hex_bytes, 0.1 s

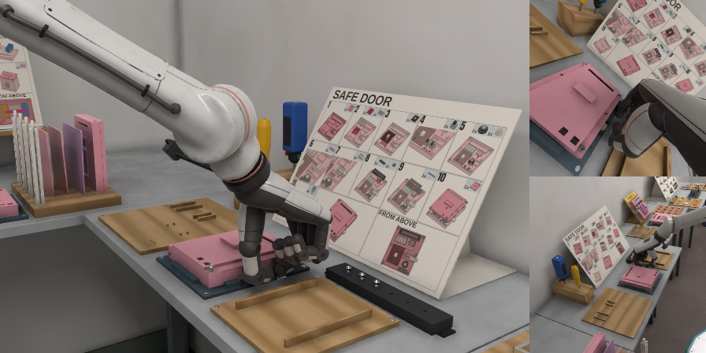R 19 363 786, -1 100 0, 73 1 69, 1, tips 24 50 155, 25 83 156, 9 61 106, -14 57 94, -30 56 85. Base. Camera 362, 0 25 97, 100 -1 0

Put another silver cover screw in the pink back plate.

7F68007FF800800800FC5800800800800800800800800800800800800800800800800800800
